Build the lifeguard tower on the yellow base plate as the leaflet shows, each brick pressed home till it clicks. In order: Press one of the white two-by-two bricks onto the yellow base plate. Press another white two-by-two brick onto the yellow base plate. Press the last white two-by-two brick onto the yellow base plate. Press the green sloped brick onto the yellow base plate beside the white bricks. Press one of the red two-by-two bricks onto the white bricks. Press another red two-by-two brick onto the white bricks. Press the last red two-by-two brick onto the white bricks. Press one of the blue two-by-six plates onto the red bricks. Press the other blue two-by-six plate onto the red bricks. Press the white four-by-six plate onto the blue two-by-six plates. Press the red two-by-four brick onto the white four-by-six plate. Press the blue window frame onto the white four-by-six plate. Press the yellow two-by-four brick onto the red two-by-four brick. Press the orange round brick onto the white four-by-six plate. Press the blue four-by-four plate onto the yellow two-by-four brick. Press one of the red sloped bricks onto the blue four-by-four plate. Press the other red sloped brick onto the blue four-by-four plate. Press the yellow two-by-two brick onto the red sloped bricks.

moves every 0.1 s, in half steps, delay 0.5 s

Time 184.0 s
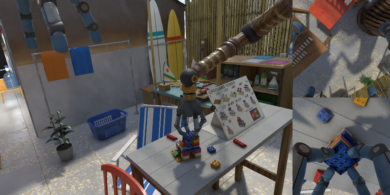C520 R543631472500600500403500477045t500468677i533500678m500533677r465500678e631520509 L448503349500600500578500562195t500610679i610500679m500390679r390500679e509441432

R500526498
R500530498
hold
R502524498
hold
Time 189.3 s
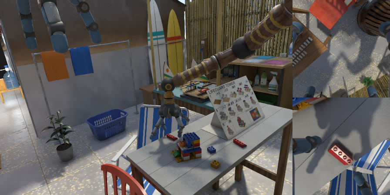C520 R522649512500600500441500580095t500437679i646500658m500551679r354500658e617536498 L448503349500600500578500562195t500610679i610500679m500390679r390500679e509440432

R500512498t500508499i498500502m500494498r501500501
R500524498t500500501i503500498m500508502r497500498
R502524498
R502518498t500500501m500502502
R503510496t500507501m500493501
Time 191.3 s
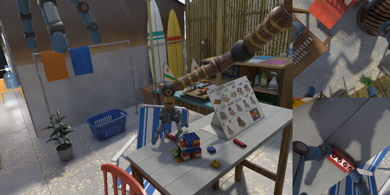C520 R522656512500600500440500580057t500461679i631500669m500538679r367500668e615540496 L448503349500600500578500562195t500610679i610500679m500390679r390500679e509440432

R505440493500442500500i496500502r505500503e506458525
R504444489498440500500e502460523
R504450487498440500500i496500502r502500501e500462520
R507456483500438498500e501464518
R508458479500438498500e501464516
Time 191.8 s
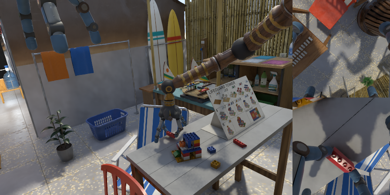C520 R523646512500600501425499567057t500461679i620500675m500538679r377500674e618533500 L448503349500600500578500562195t500610679i610500679m500390679r390500679e509440432

R511462476498440500500e501466516
R511466472498440500500e501468514
R512470470500440500500e500470512
R514476468500440498500e498472510
R514480466498440498500e496474509
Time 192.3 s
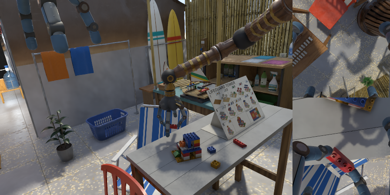C520 R524634509500600501402500519057t500461679i616500677m500538679r381500676e621522507 L448503349500600500578500562195t500610679i610500679m500390679r390500679e509440432

R515484462498440500500e499478508
R515488460500440500500e497478508
R517492460500440500500e491478506
R518496459498440498500
R518498459498440498500
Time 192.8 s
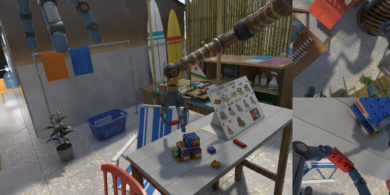C520 R527626501500600501408500461057t500461679i616500677m500538679r380500676e623513511 L448503349500600500578500562195t500610679i610500679m500390679r390500679e509440432

R518498457500440500500
R518498455500440500500
R519500453498440500500e483480503
R521502451498440500500e481474505
R522500449500442500500e481480503
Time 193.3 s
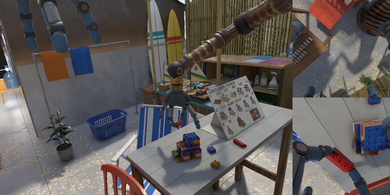C520 R532624490500600500445500416057t500461679i616500677m500538679r380500676e623507512 L448503349500600500578500562195t500610679i610500679m500390679r390500679e509441432

R519502453500454500500
R515504464500468500500
R510508479500480500500
R506510491498492498500
R503510494
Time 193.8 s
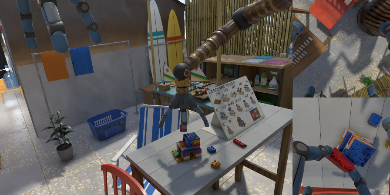C520 R537625478500600500501500400057t500461679i616500677m500538679r380500676e620501514 L448503349500600500578500562195t500610679i610500679m500390679r390500679e509441432

R501506496500500500500
R500502498
hold
hold
R501502494500502500500
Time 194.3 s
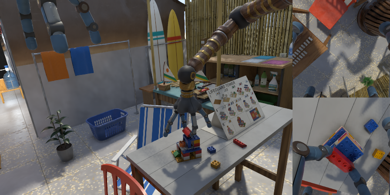C520 R540627472500600500523500403057t500461679i616500677m500538679r380500676e618501513 L448503349500600500578500562195t500610679i610500679m500390679r390500679e509440432

R502504490500504500500
R502506490502504500500
R503508494
R503510496
R500510498
R500514498
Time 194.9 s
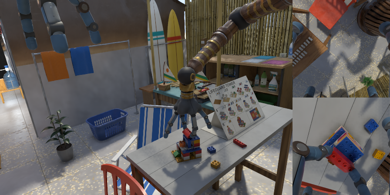C520 R540628471500600500522500403057t500461679i616500677m500538679r380500676e618503513 L448503349500600500578500562195t500610679i610500679m500390679r390500679e509440432

R500518498
R502524498
R500526498
hold
hold
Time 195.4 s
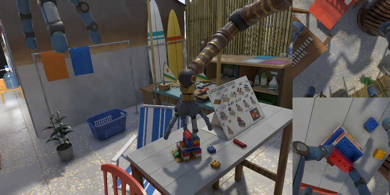C520 R540630470500600501521500402056t500462678i616500677m500538678r380500676e617504513 L448503349500600500578500562195t500610679i610500679m500390679r390500679e509440432

R502510498
R500500498t500518492m500473488r501500500
R500498498t500506498m500490497r501500500
R500498498t500499500m500499500r499500500
R500496498t500499500m500501500r499500500
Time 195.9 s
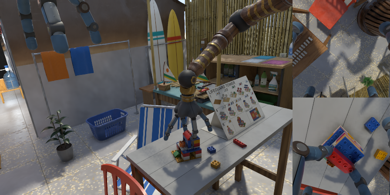C520 R540631470500600501521501402056t500462678i616500677m501538678r380500676e617505512 L448503349500600500578500562195t500610679i610500679m500390679r390500679e509441432

R501496496t500499500m500501500
R503492496t500499499m500501499
R502484498t500496499i506500497m500504499r496500497
R502476498t500495500i517500491m500506500r487500492
R506474499t500497501i520500488m499504501r481500487
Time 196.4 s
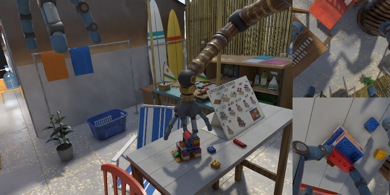C520 R540630470500600500521500402061t500459679i616500677m501540679r380500676e617504513 L448503349500600500578500562195t500610679i610500679m500390679r390500679e509441432

R532480502500498500500i519500487r484500489e523478508
R564488508i514500489r486500490e547474511
R589494512500496500500i511500492r491500493
R607496514498494500500r494500495
R615496515498494500500i504500497
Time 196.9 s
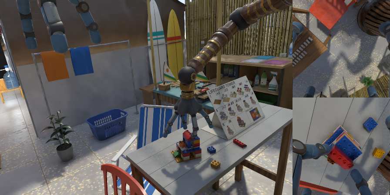C520 R541626470500600500521500402071t500455679i629500670m501545678r370500670e619502513 L448503349500600500578500562195t500610679i610500679m500390679r390500679e509440432

R615498515500492500500r498500498
R613502515500492498500
R611504514500492498500
R609514514500492498500
R607526514500494498500
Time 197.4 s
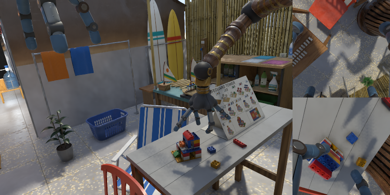C520 R565624474500600500525500403070t500455679i645500658m500545679r355500659e640494516 L448503349500600500578500562195t500610679i610500679m500390679r390500679e509440432

R597546512500494500500e596528465
R583562511500494500500e614570446
R558568505500494500500e592590442
R532566502e563590446
R512552500e541580453
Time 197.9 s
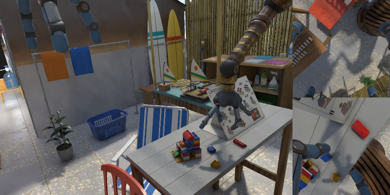C520 R596627479500600500533500406070t500455679i645500659m500545679r354500657e665487512 L448503349500600500578500562195t500610679i610500679m500390679r390500679e509441432

R502536498502498498500e527562462
R499522496e515546472
R499514496e512532480
R500510498e504520489
R502506498500502500500e499510496
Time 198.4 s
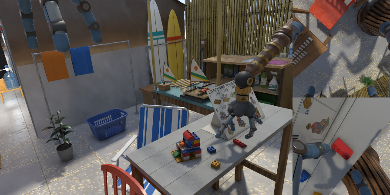C520 R610645482499600500537500407070t500455679i645500659m500545679r354500657e689508498 L449503350500600500578500562195t500610679i610500679m500390679r390500679e509441432

R500502498
hold
hold
hold
hold
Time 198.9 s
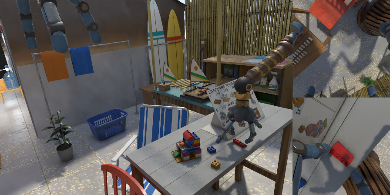C520 R610649482500600500537500407070t500455679i645500659m500545679r354500657e692515493 L448503349500600500578500562195t500610679i610500679m500390679r390500679e509441432

R499512496
R499526496500502500500
R499524496
R500516498t500503500m500497500
R498512498t500509500m500491500
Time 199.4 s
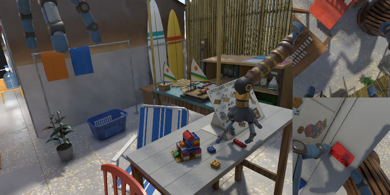C520 R610649482500600500537500407070t500455679i645500659m500545679r354500657e692515493 L448503349500600500578500562195t500610679i610500679m500390679r390500679e509441432

R498508498t500512500m500488500
Rt500513500m500488500
Rt500504498i501500499m500493497r501500501
Rt500513493i498500502m500479490r506500505
Rt500521487i494500505m500467481r508500506
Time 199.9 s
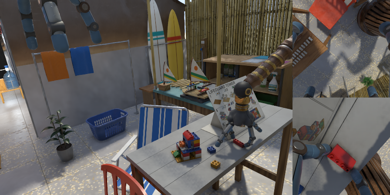C520 R610655481500600500536500407065t500458679i645500659m500543679r354500657e690519492 L448503350500600500578500562195t500610679i610500679m500390679r390500679e509441432

Rt500524487i491500507m500465481r508500506
Rt500526487i490500507m500464481r508500506
Ri493500505m500465482r508500506
Rt500525488i497500502r508500505
Rr508500505
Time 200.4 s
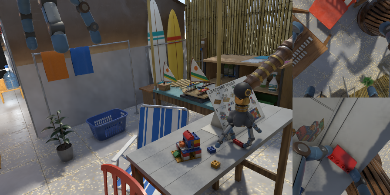C520 R610656481500600500536500407057t500462679i642500661m500539679r359500661e690520492 L448503349500600500578500562195t500610679i610500679m500390679r390500679e509441432

R500492498r508500505
R500478498r508500504
R498460498i503500498r508500504
R497442495500502500500r508500504e511470506
R487422496500504500500e510462510
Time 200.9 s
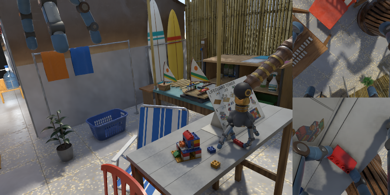C520 R610656481500600500536500407057t500462678i627500673m500538678r370500669e690520492 L448503349500600500578500562195t500610679i610500679m500390679r390500679e509441432

R471408493500504500500e499458518
R449406491500506500500r503500502
R425418486500506500500
R408438483500506498500
R395460483498508498500
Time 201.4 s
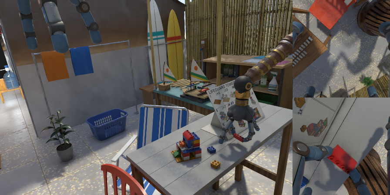C520 R608643481500600500535500406057t500462678i627500673m500538678r382500675e693512493 L448503350500600500578500562195t500610679i610500679m500390679r390500679e509441432

R389478482498508500500
R386490481500508500500
R388496480502506500500
R390500480502506502500e397548510
R400504482500506502500
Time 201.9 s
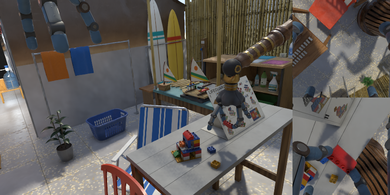C520 R588624478500600500529500404057t500462678i627500673m500538678r384500677e679510502 L448503349500600500578500562195t500610679i610500679m500390679r390500679e509441432

R415508485
R437508489502502500500
R459510492
R476512496
R491512496
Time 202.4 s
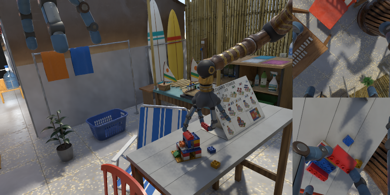C520 R558623473501600499522499402057t500462678i627500673m500538678r384500677e652522506 L448503349500600500578500562195t500610679i610500679m500390679r390500679e509441432

R500510498
R502508498
R500504498500500502500
hold
hold
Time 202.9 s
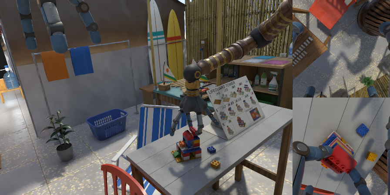C520 R547626472501600500521500402057t500462678i627500673m500538678r384500677e640526505 L448503349500600500578500562195t500610679i610500679m500390679r390500679e509440432

R496500497502500500500
R492502497
R495506495
R499508496
R500510498
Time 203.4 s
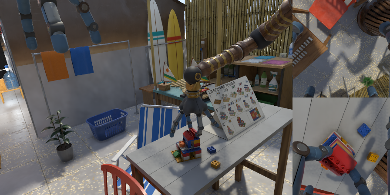C520 R547628472500600500521500402057t500462678i627500673m500538678r384500677e641527505 L448503349500600500578500562195t500610679i610500679m500390679r390500679e509441432

R500510498
R500512498
R502518498
R502522498
R502524498
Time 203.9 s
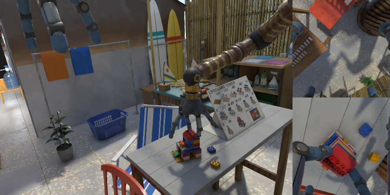C520 R546630472500600500521500402056t500462678i627500673m500538678r384500677e640528504 L448503349500600500578500562195t500610679i610500679m500390679r390500679e509441432

hold
R503520496
hold
hold
R503524496
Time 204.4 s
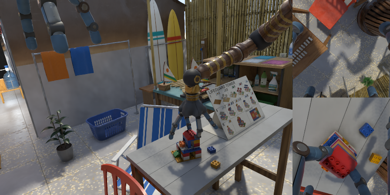C520 R546631472500600501521501402056t500463678i627500673m500539678r384500677e640529504 L448503349500600500578500562195t500610679i610500679m500390679r390500679e509441432

R503528496
R501528496
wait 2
R500512498
R500500498t500519492i502500499m500473489
R500498498t500507498i501500500m500490497
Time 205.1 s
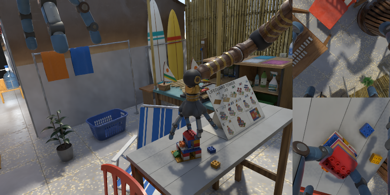C520 R546631472499600501521501402056t500463678i627500672m500539677r384500677e639529504 L448503349500600500578500562195t500610679i610500679m500390679r390500679e509441432

R501498496t500500499m500499500
R501498496t500499499m500500499
R501496496t500499499i499500500m500501499
R501492496t500499499m500501499
R501486496t500498500m500502500
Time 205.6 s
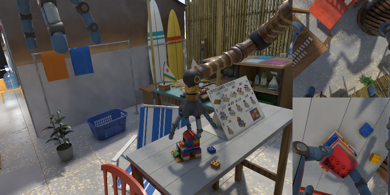C520 R545631472500600500521500402057t500462678i628500672m500539678r384500677e639529504 L448503350500600500578500562195t500610679i610500679m500390679r390500679e509441432

R503476496t500498500m500502500
R505470493500498500500t500500502i522500484m500501502r470500480
R520470469500492500500t500506501i525500481m500495501
R537476442500484500500t500510501m500491501
R552488418500476500500t500505500m500489500
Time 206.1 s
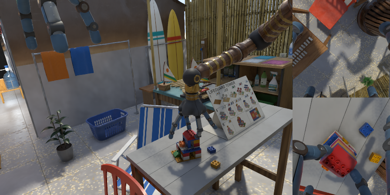C520 R546629472500600500521500402063t500459677i621500676m500541677r384500677e640528504 L448503349500600500578500562195t500610679i610500679m500390679r390500679e509440432

R562504404500470498500t500505500m500496500
R560536407500466498500t500501500
R549566422498464498500t500506498i505500496m500495498r500500501
R532582449498468498500t500502500i506500495m500498500r499500500
R517582473498476500500t500504499i505500496m500495499r501500501
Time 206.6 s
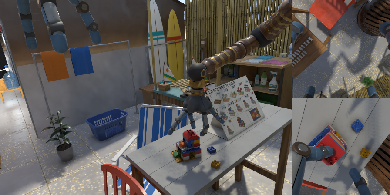C520 R553623460499600500533501405050t500466679i639500663m500536679r355500658e643525506 L448503349500600500578500562195t500610679i610500679m500390679r390500679e509440432

R508566487498484500500t500507497i499500500m500490496r505500505
R503544494500490500500t500499501i502500498m500500501r501500500
R502528498t500497501i502500498r496500497e499514492
R500518498r496500496
R500512498
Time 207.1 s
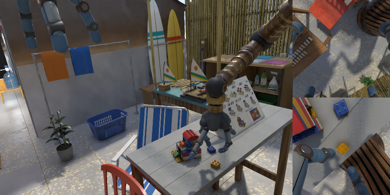C520 R564640443500600500559500419042t500470678i644500659m500531678r354500657e640531503 L448503349500600500578500562195t500610679i610500679m500390679r390500679e509441432

R500508498
hold
hold
hold
hold
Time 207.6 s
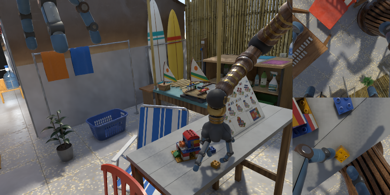C520 R565648443500600500563500422042t500469679i646500658m500531679r354500657e639534501 L448503349500600500578500562195t500610679i610500679m500390679r390500679e509441432

R503514496
R501526496
R500526498
R500518498t500502500m500497500
R500512498t500508500m500492500
R500506498t500511500m500488500
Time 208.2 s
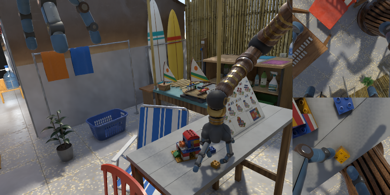C520 R565650443500600500563500422042t500469679i646500658m500531679r354500657e639535500 L448503349500600500578500562195t500610679i610500679m500390679r390500679e509441432

R500502498t500511500m500488500
Rt500509500
Rt500507495i497500503m499487492r503500503
Rt500516489i493500506m499474482r506500505
Rt500522484m499465474r508500506
